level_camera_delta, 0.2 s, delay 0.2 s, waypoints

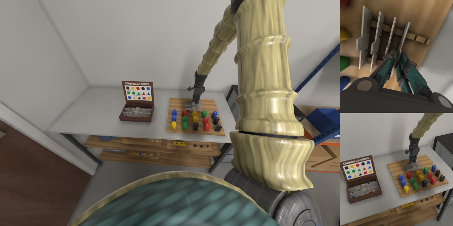R 215 608 735, 0 100 0, 7 0 100, 13. Base. Head -24 46. Camera 661, 0 72 70, 100 0 0

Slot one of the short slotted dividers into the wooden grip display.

R501499500500501500487 B500500501
